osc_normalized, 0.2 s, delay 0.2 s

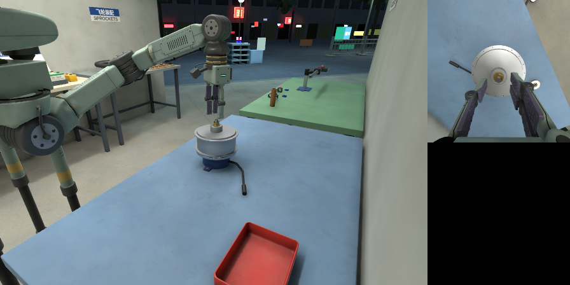R 662 288 997, 0 0 -100, -67 74 0, 46. Base. Camera 851 -433 1234, -24 87 -43, 96 26 0

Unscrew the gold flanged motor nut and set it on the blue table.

[0.001, 0.001, -0.073, 0.000, -0.001, 0.022, 0.50, 0.000, 0.000, 0.000]
